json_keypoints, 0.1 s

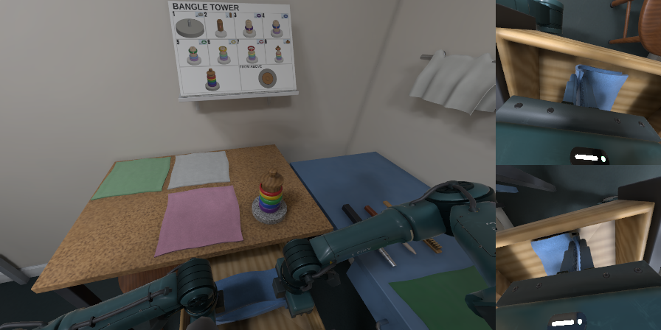R 288 -162 727, 0 1 -100, -100 0 0, 8. L 289 45 723, -1 1 -100, 100 0 -1, 8. Base. Head -12 35. Camera 116 -18 1304, 80 -17 -57, -21 -98 0
{"right": {"points": [287.7, -162.8, 846.8, 301.8, -162.2, 726.9, 274.0, -162.1, 726.8]}, "left": {"points": [290.0, 43.7, 843.2, 303.2, 44.6, 723.1, 275.2, 44.6, 723.2]}, "base": [0.0, 0.0, 0.000], "head": [-0.208, 0.609]}

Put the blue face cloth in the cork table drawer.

{"right": {"points": [279.5, -163.1, 836.8, 293.4, -162.5, 716.9, 265.9, -162.4, 716.8]}, "left": {"points": [281.7, 43.4, 833.2, 294.8, 44.3, 713.1, 267.2, 44.2, 713.2]}, "base": [0.0, 0.1, 0.000], "head": [-0.208, 0.611]}
